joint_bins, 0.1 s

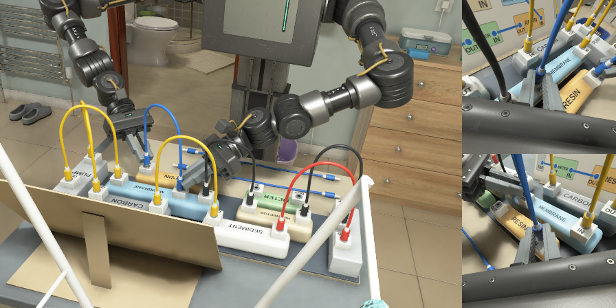R joints 78 50 -109 106 -2 -10 -103, 597 -158 102, 55 69 -48, 79 -62 1, 13. L joints 79 20 -109 90 -5 -24 -88, 652 -34 98, 59 -64 -49, -74 -67 0, 13. Torso joints 782. Base. Camera 1370 210 648, -83 -17 -53, -25 96 9

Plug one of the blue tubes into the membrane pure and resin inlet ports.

127 127 128 127 128 127 128 0 128 127 128 127 127 128 129 0 128 128 128 128
